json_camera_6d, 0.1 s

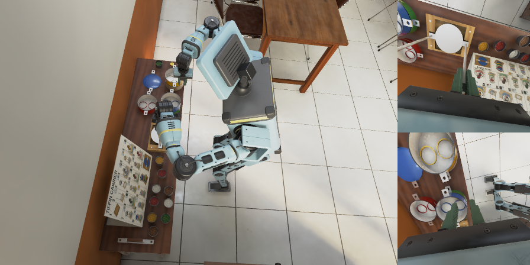R -104 -313 1736, -10 46 88, 99 8 7, 28. L -220 -23 1492, -26 45 85, -4 88 -48, 8. Base. Camera 1586, 10 -47 -88
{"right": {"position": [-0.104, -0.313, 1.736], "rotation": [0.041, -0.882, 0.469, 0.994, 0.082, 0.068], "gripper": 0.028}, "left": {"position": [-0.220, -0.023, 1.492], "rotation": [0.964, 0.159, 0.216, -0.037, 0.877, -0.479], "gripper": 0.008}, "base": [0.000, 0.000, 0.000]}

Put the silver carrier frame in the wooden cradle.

{"right": {"position": [-0.103, -0.314, 1.736], "rotation": [0.040, -0.882, 0.469, 0.994, 0.082, 0.068], "gripper": 0.028}, "left": {"position": [-0.219, -0.023, 1.493], "rotation": [0.962, 0.161, 0.218, -0.043, 0.885, -0.463], "gripper": 0.000}, "base": [0.000, 0.000, 0.000]}
